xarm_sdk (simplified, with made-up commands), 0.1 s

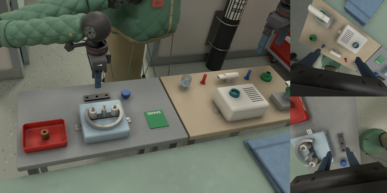R 464 -564 104, 1 0 -100, -94 33 -1, 44. L 742 -21 252, 0 0 -100, 0 -100 0, 110. Camera 1117 -939 752, -53 50 -68, 60 79 12
right.set_servo_cartesian([463.8, -563.6, 104.3, -179.5, 0.0, -109.4])
right.set_gripper_position(339)
left.set_servo_cartesian([741.9, -21.0, 252.2, -179.9, 0.1, 0.0])
left.set_gripper_position(850)

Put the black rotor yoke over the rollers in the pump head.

right.set_servo_cartesian([452.3, -555.2, 64.7, -179.8, 0.1, -109.4])
left.set_servo_cartesian([741.8, -20.7, 252.1, -179.9, 0.0, 0.0])
